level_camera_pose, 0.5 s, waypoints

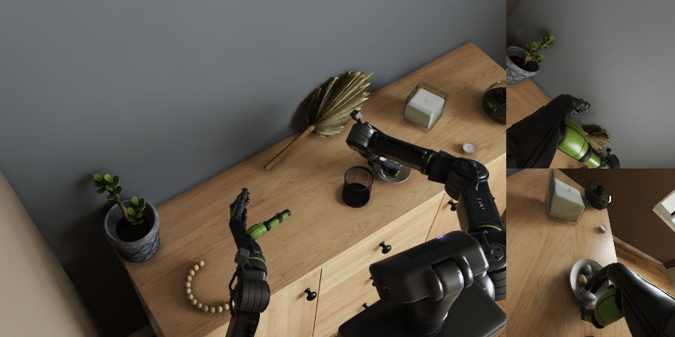R 330 1544 1058, -8 100 -2, 98 9 16, 28, tips 15 24 124, 23 66 125, 7 68 125, -10 40 66, -22 39 60. L -13 1210 745, 59 -3 81, 79 -18 -58, 96, tips 15 12 123, 21 -106 124, 4 -106 125, -13 -107 122, -28 -104 102. Camera 2373, -3 82 57, 100 3 0
R582886515492600498598509516028t500500500i500500500m500500500r500500500l500500500 L497802436559497581579482442096t500500500i500500500m500500500r500500500l500500500

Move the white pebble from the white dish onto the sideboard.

R581885514492600498598509516018t501509499i500496499m500495499r500500498l501500498
